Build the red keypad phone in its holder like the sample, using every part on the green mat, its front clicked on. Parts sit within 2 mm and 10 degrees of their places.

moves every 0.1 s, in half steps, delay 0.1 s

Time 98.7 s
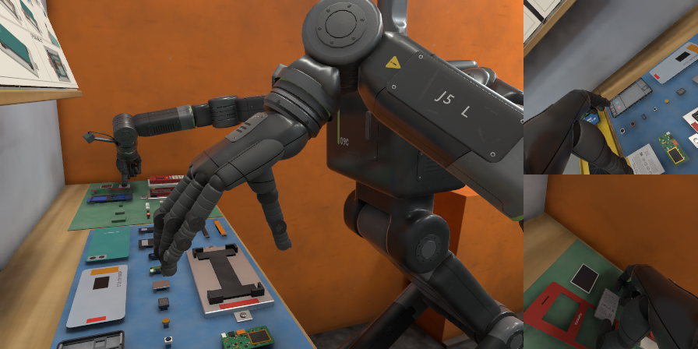C513 R387579525502600495467506594031t516515608i516578608m506544574r490540566l478539560e472515521 L493538329501600500595499531096t515512623i521394624m504394625r487393622l472396602e576529304

R503504499
hold
hold
hold
Rt501504499i501496499
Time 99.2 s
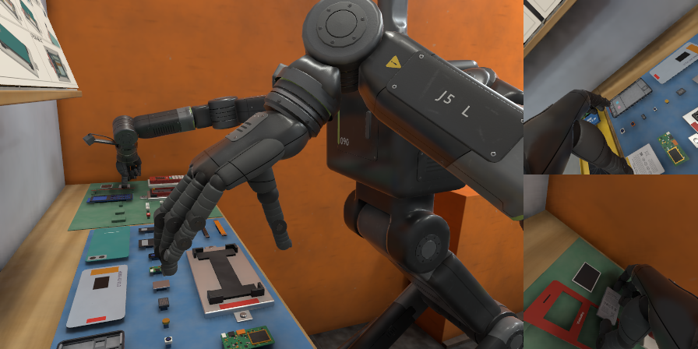C513 R387580525501600495467506594031t516515608i516578608m506544574r490540566l478539560e472515521 L493538329500600500595499531096t515512623i521394624m504394625r487393622l472396602e576529304

hold
Rt501504499
Rt500502499
Rt500505499i500496499m500500498r500500498l501500498
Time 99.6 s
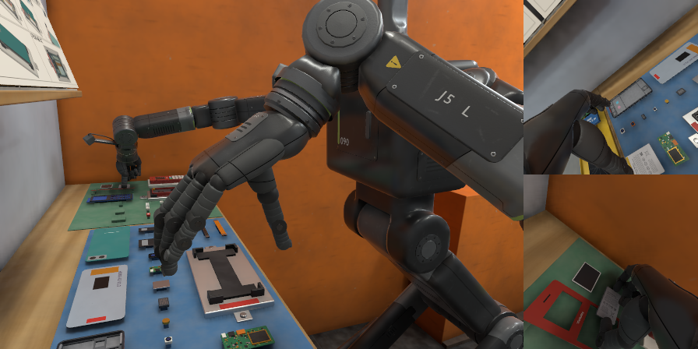C513 R387580525501600495467506594028t516517607i516576608m506544574r490540566l478539560e472515521 L493538329500600500595499531096t515512623i521394624m504394625r487393622l472396602e576529304

Ri500495499m500500497r500500497
Rm500500497l501500497
Rm500500497r500500497
Rm500500497r500500497l500500498
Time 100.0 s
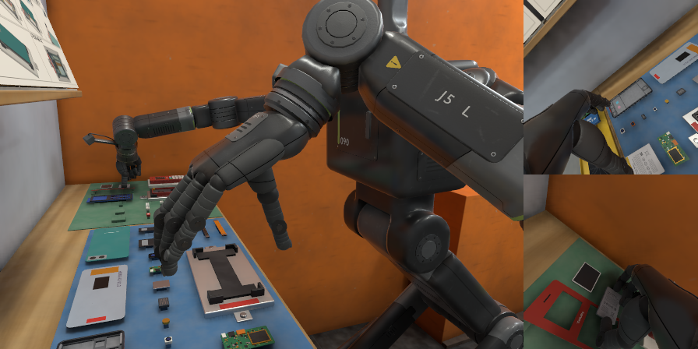C513 R387580525501600495467506594028t516518607i516577608m506544571r491540563l479539557e472515521 L493538329500600500595499531096t515512623i521394624m504394625r487393622l472396602e576529304

Rm500500497l500500498
Rm500500497r499500497l500500498
R502498501
R502492501m500500497r500501498l500501498
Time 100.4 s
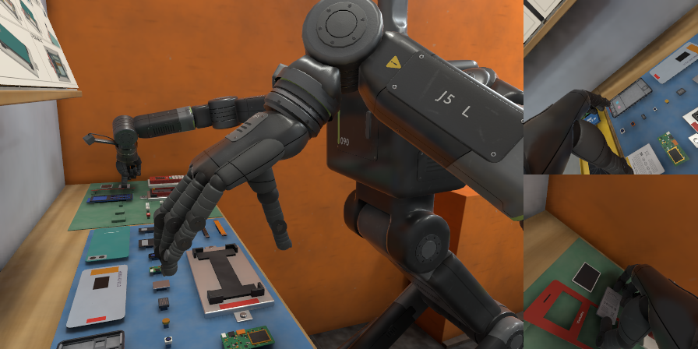C513 R387580525501600495467506594028t516518607i516577608m506544567r490540559l479540554e472515521 L493538329500600500595499531096t515512623i521394624m504394625r487393622l472396602e576529304

R502482501
R502474501e499482506
R502470501500498500500m500501499r499502499l500501499
R503470499500494500500
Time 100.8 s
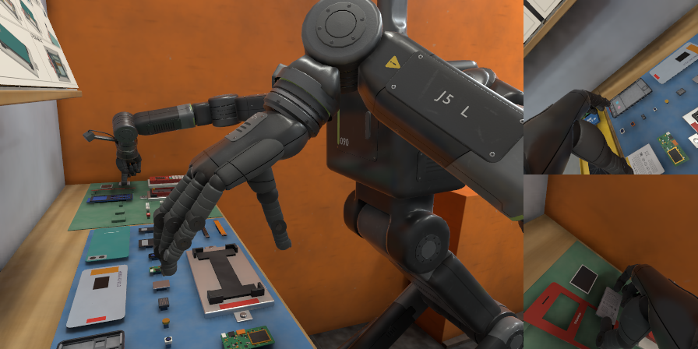C513 R388576525502600495466505594028t516518607i516577608m506544565r490541558l478541553e472512522 L493538329501600500595499531096t515512623i521394624m504394625r487393622l472396602e576530304

R508474497500486500500
R518474495499478502500
R527472492499470502500
R535472489499466502500
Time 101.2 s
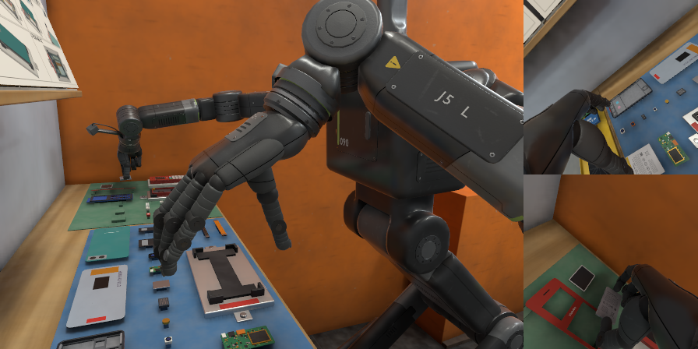C513 R390571524502600495453505588028t516518607i516577608m506545564r490542557l478541552e476509531 L493538329501600500595499531096t515512623i521394624m504394625r487393622l472396602e576530304

R541478485500462500500
R546482485500462500500
R547486483499462502500
R547488483499462502500
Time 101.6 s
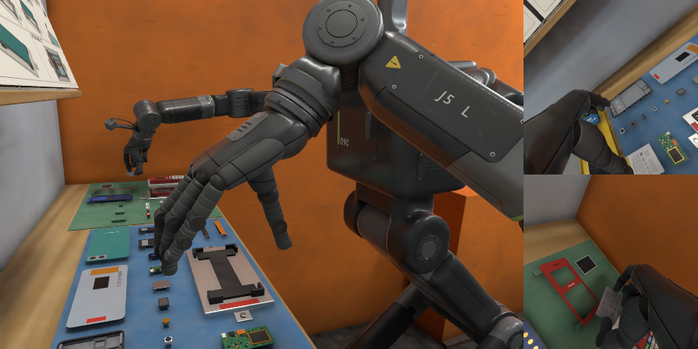C513 R399567521502600496431504572028t516518607i516577608m506545564r490542557l478541552e485507543 L493538329501600500595499531096t515512623i521394624m504394625r487393622l472396602e576530304

R548490484500462500500
R548492484500462500500
R548494484499462502500
R548494484499462502500
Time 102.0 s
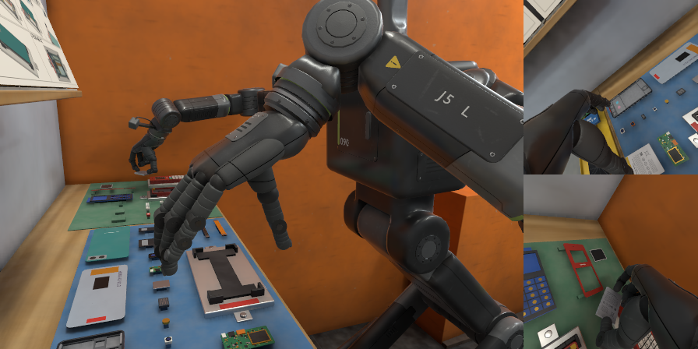C513 R409566518502600497414503551028t516518607i516577608m506545564r490542557l478541552e494507552 L493538329501600500595499531096t515512623i521394624m504394625r487393622l472396602e576530304

R548496484500460500500
R547498483500460500500
R547498483500462500500
R549498482499462502500
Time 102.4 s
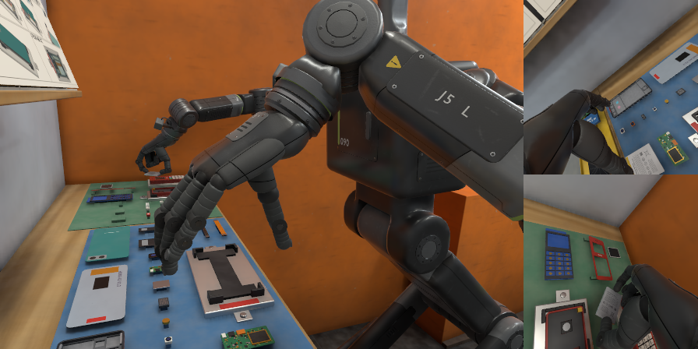C513 R417566515502600498404503528028t516518607i516577608m506545564r490542557l478541552e501507557 L493538329500600500595499531096t515512623i521394624m504394625r487393622l472396602e576530304

R548500484497462501500
R548504484498462499500
R547506483500462500500
R545508482500462500500
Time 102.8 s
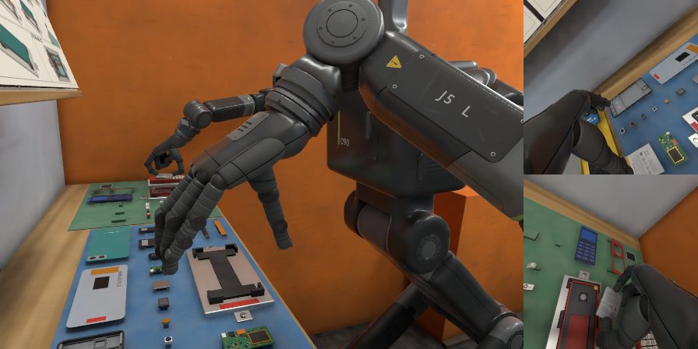C513 R427566511502600498400502501028t516518607i516577608m506545564r490542557l478541552e510506562 L493538329500600500595500531096t515512623i521394624m504394625r487393622l472396602e576530304

R544512484499462502500
R539514486499466502500
R533516490500470500500
R518516493500478500500
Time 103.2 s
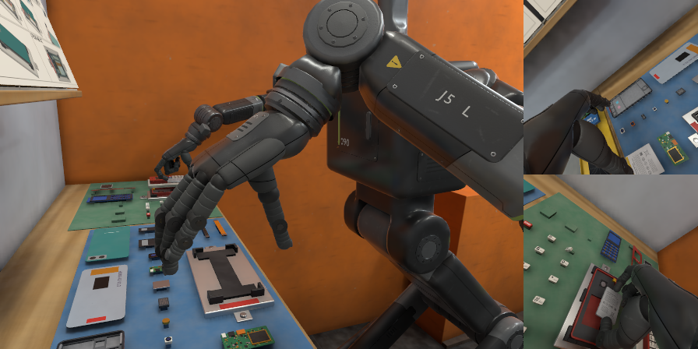C513 R436570508501600499404501473028t516518607i516577608m506545564r490542557l478541552e518505565 L493538329500600500595500531096t515512623i521394624m504394625r487393622l472396602e576530304

R511514496500486500500
R503508497500492500500
hold
hold
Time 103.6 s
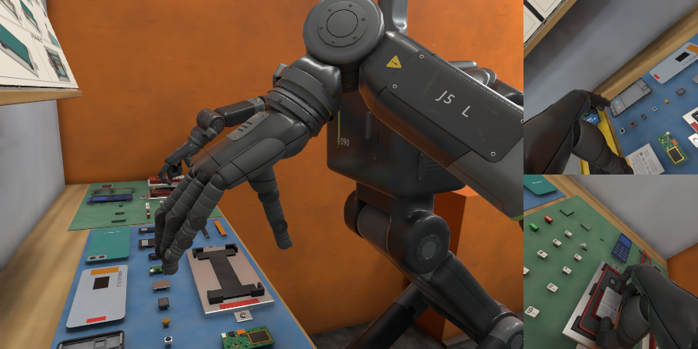C513 R437572507501600499406501466028t516518607i516577608m506545564r490542557l478541552e518505565 L493538329500600500595500531096t515512623i521394624m504394625r487393622l472396602e576530304

hold
R500498500
hold
hold
R498500499
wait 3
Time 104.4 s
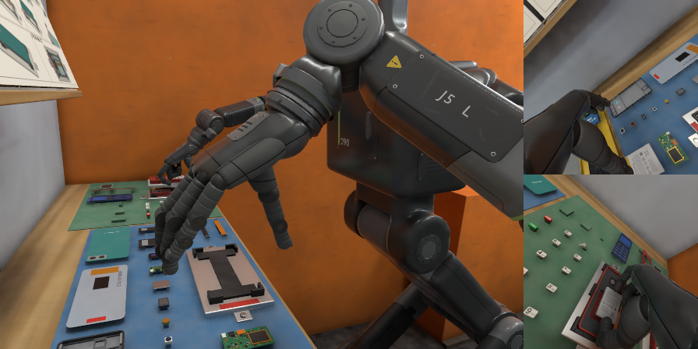C513 R437572507501600499406501466028t516518607i516577608m506545564r490542557l478541552e518505565 L493538329500600500595500531096t515512623i521394624m504394625r487393622l472396602e576530304

R503508499
R504518500499500497500
R504520502
R502514501t499504499i501495498
R501508498
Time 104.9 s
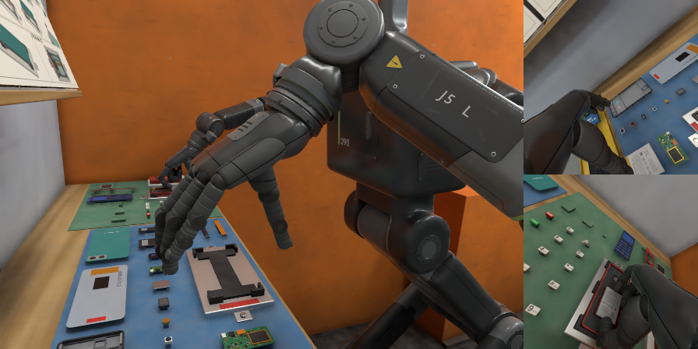C513 R438575508503600498406502466028t516518607i516577608m506545564r490542557l478541552e518506565 L493538329500600500595500531096t515512623i521394624m504394625r487393622l472396602e576530304

R501504498
hold
hold
R499502497
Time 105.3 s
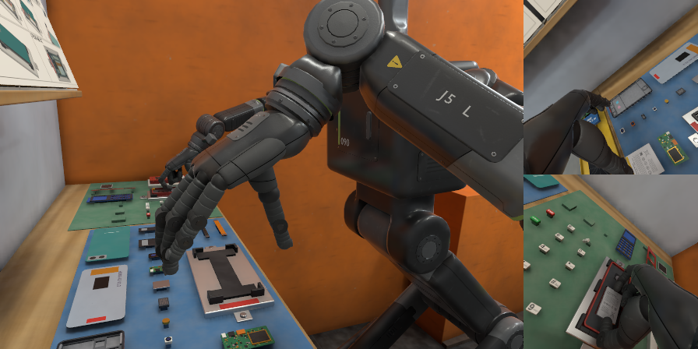C513 R438576507502600498406502466028t516518607i516577607m506545564r490542557l478541552e517506565 L493538329500600500595500531096t515512623i521394624m504394625r487393622l472396602e576530304

R498502495t500503499i501496499
Rt500501500i500499500
Rt500499500i500501500
hold
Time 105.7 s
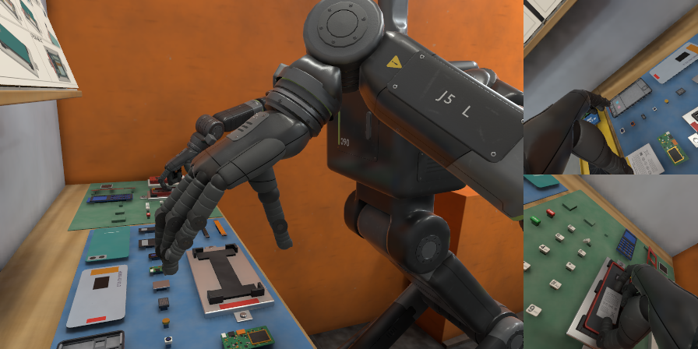C513 R438577507503600498406502466028t516517607i516577607m506545564r490542557l478541552e517506565 L493538329500600500595500531096t515512623i521394624m504394625r487393622l472396602e576530304

Rt500498500i500502501
hold
hold
R500492500i499501501
R498482499t501502499i500497500m500499510r500498509l501498508
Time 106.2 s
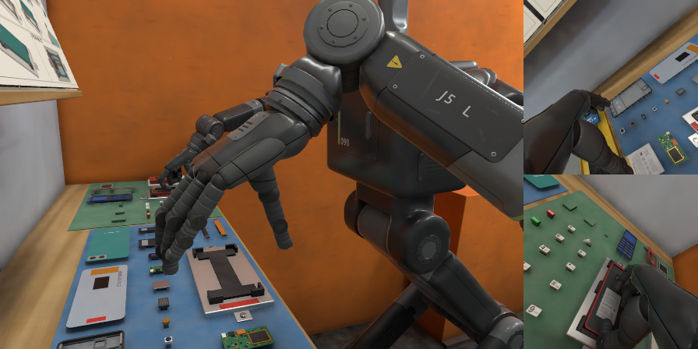C513 R438576507503600498406502466031t516516607i516578608m506545564r490542557l478541552e517506565 L493538329500600500595500531096t515512623i521394624m504394625r487393622l472396602e576530304

R491472496t501508499i500491499
R482466492t501512499i501489499
R459466484t501511500i501488500l500500501
R434468476502500501500i501490500
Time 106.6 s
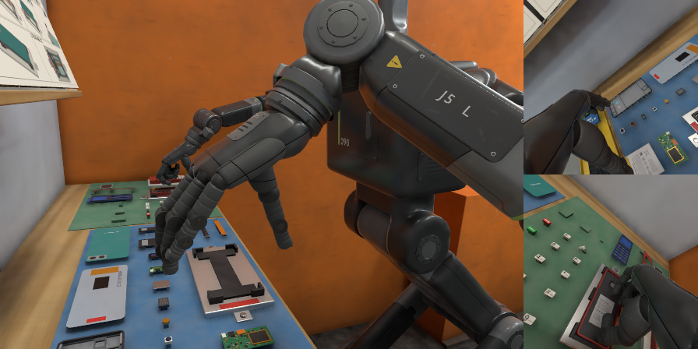C513 R433570505502600498406502466014t517527606i517567608m506544574r490540566l479539560e514506564 L493538329500600500595500531096t515512623i521394624m504394625r487393622l472396602e576530304

R418476469t501504500i501495500e426498464
R408482465t500504500i500497500
R405488463t499496500i500498500
R408496465502500501500t500498499i501495498m500500498r500500498l500500498
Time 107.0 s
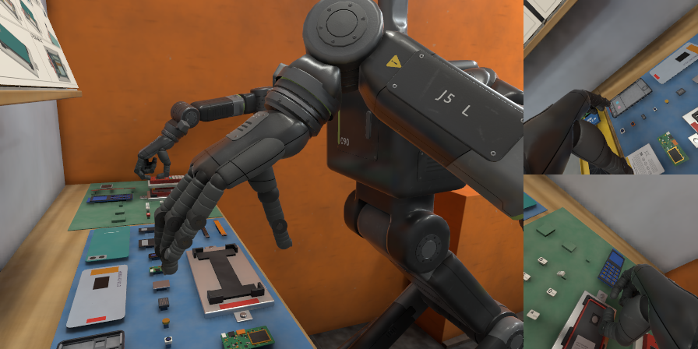C513 R415566498503600499406502466007t517531606i518561608m506544574r490540566l479539560e498506555 L493538329500600500595500531096t515512623i521394624m504394625r487393622l472396602e576530304

R408502465t500502500i500499500m500500501r501500500l501500500
R408506465501500503500t501504500m500500501r500500501l500500501
R419516470t500504500r500500501e439506434
R432522475t500501499i500499499m500500499l500500499
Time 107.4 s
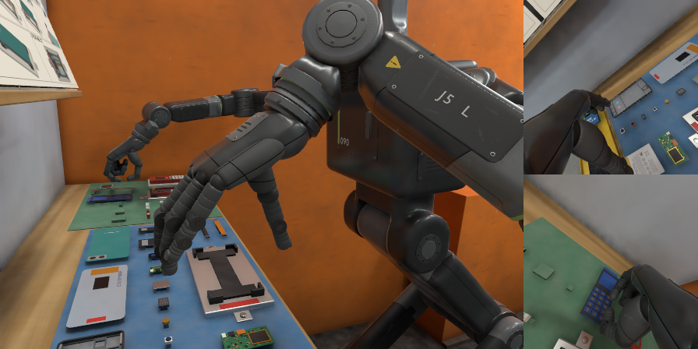C513 R396568491503600500406502466004t517532606i518560608m507544574r490540566l478539560e484508541 L493538329501600500595499531096t515512623i521394624m504394625r487393622l472396602e576530304

R454522485503502503500t500501500i500501500m499500500l501500500
R475522492
R492514499m500500501
hold
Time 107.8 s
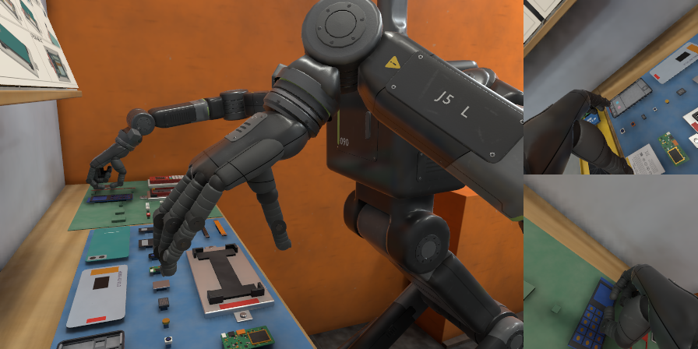C513 R389573489502600501406502466004t517533606i518560608m506544574r490540566l479539560e479510534 L493538329500600500595499531096t515512623i521394624m504394625r487393622l472396602e576530304

hold
hold
hold
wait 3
R504514502
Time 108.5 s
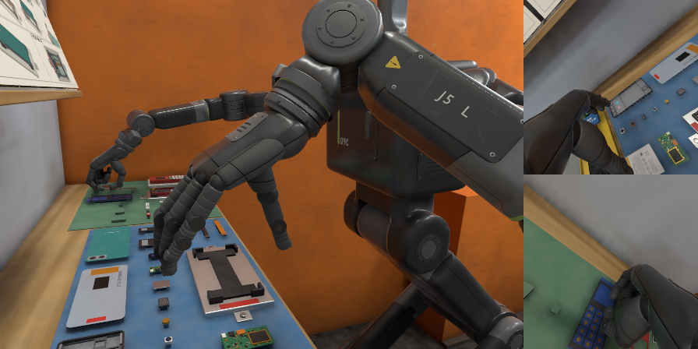C513 R389573489501600501406502467004t517533606i518561608m506544575r490540566l479539560e479510534 L493538329500600500595499531096t515512623i521394624m504394625r487393622l472396602e576530304

R504530502
R504530502
R502518501
R502508501
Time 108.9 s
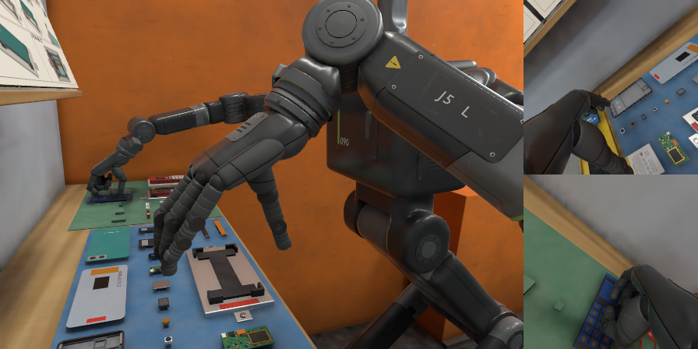C513 R389578489501600501406502467004t517533606i518561608m506544575r490540566l479539560e479512534 L493538329501600500595499531096t515512623i521394624m504394625r487393622l472396602e576530304

R502504501
Rt500502500i500497500
Rt500504500i500495500
hold
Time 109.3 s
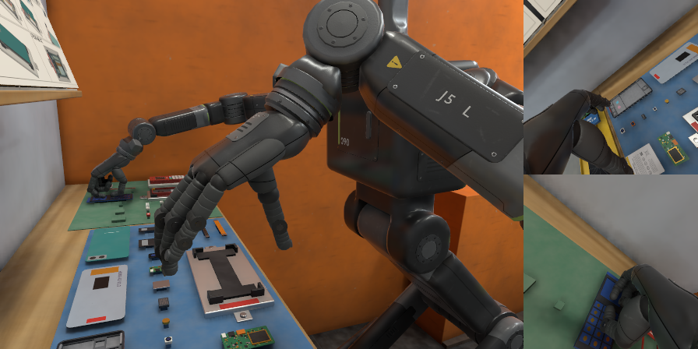C513 R389579489501600501406501467002t517535606i518559608m506544575r490540566l479539560e479512534 L493538329500600500595500531096t515512623i521394624m504394625r487393622l472396602e576530304

Rt500499500i500495500
Rt500499500i500499500
Rt501502498i501497498m500500498r500500499l500500499
Rt501506497i501497497m500500497r500500497l500500497
Rm500500497
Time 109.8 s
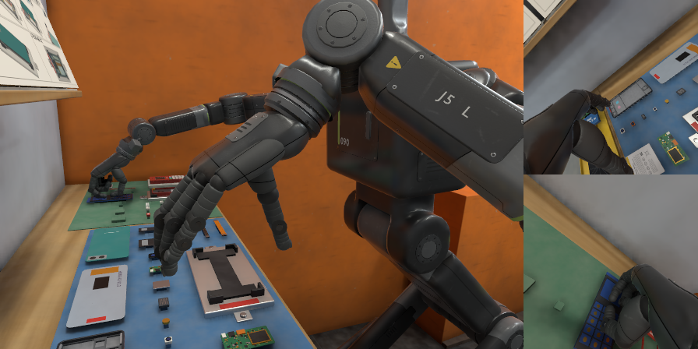C513 R389579489501600501406501467000t518534606i519556607m506544573r490540565l479539559e479512534 L493538329501600500595499531096t515512623i521394624m504394625r487393622l472396602e576530304

Ri500495498m500500497r500500497l501500497
Rm500500497r500500497
Ri501495498m500500497l501501498
Rm500500497r500500497l500500498
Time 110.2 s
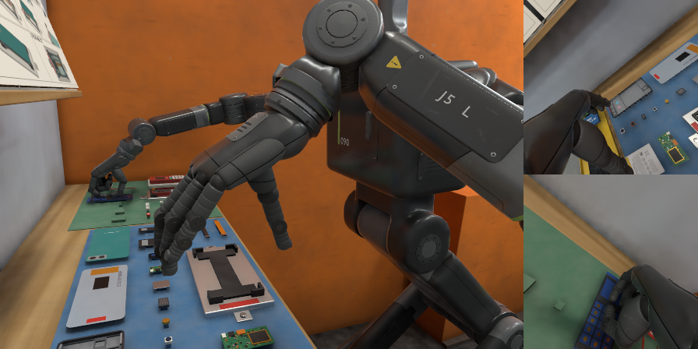C513 R389579489501600501406501467000t517535606i519556607m506544570r490540562l479539556e479512534 L493538329500600500595499531096t515512623i521394624m504394625r487393622l472396602e576530304

hold
Rm500500497r500501497l500500498
R502496501
R502490501m500500497r500501498l500501498
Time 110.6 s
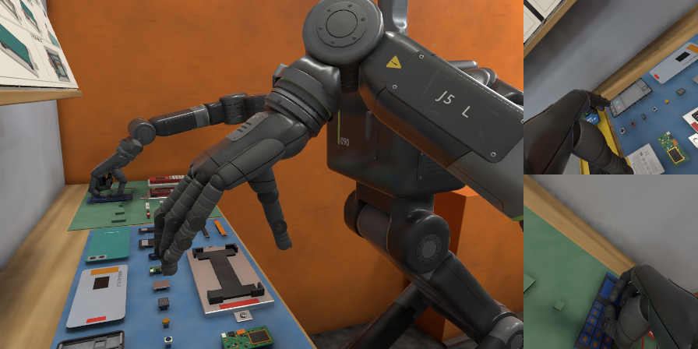C513 R389579489501600501406501467000t518535606i519556607m507544566r490541558l479540553e479512534 L493538329500600500595499531096t515512623i521394624m504394625r487393622l472396602e576530304

R502480501
R502470501
R508464501m500501499r499501499l500501499
R515460504
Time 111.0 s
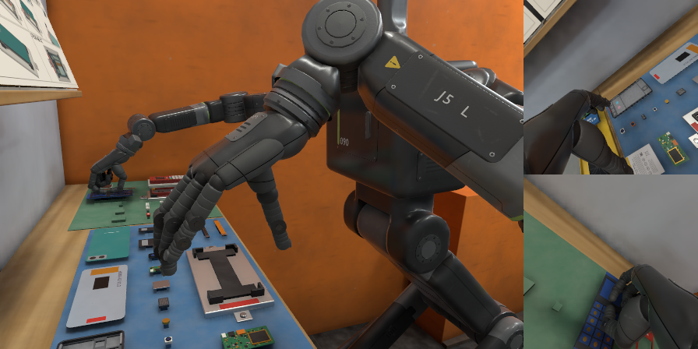C513 R390575490501600501406502467000t518535606i519556608m507544564r490541557l479541552e479511534 L493538329500600500595499531096t515512623i521394624m504394625r487393622l472396602e576530304

R534458512
R558460523502500501500
R582466531501502503500
R597476537501502503500e571482572
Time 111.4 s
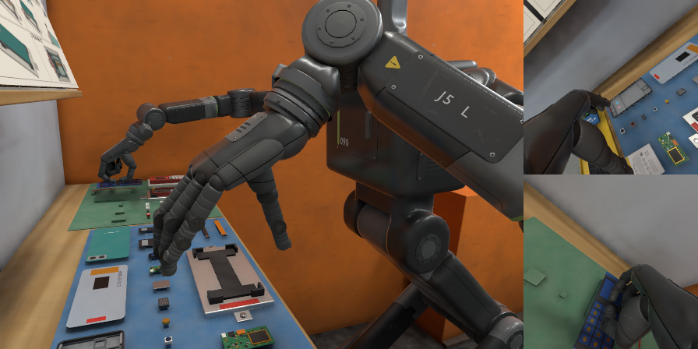C513 R400566494500600501406500467001t518535606i519556608m507545563r490542556l478541551e487507545 L493538329501600500595499531096t515512623i521394624m504394625r487393622l472396602e576530304

R606486541503502503500
R607496540
R602510537502500501500
R587518531502500501500
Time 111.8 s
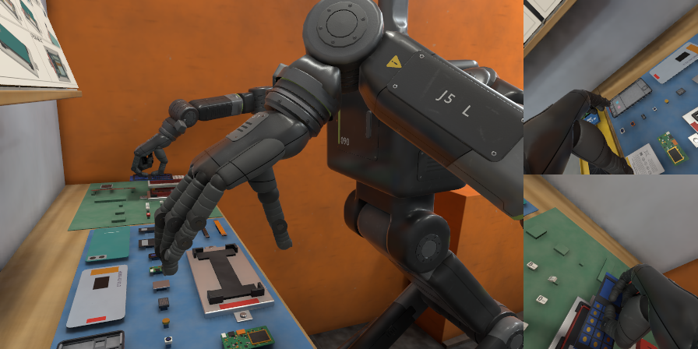C513 R422565502497600503405498468001t518535606i519556608m507545563r490542556l478541551e505505559 L493538329500600500595499531096t515512623i521394624m504394625r487393622l472396602e576529304

R566524524
R541526516500502500500
R521522507
hold
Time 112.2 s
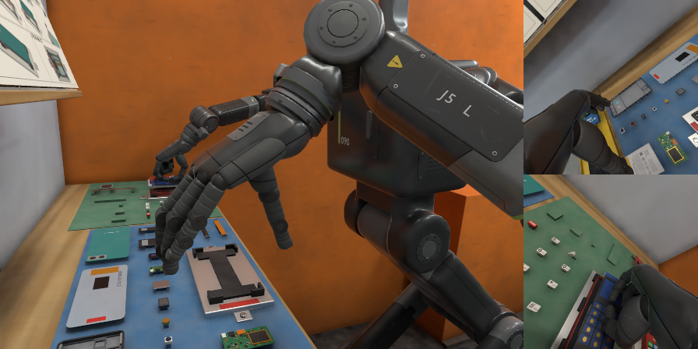C513 R431570506496600503405498469001t518535606i519556608m507545563r490542556l478541551e513506563 L493538329500600500595500531096t515512623i521394624m504394625r487393622l472396602e576529304

hold
R500498500
hold
R500500500
R499508502496498498500
R497516503492496499500
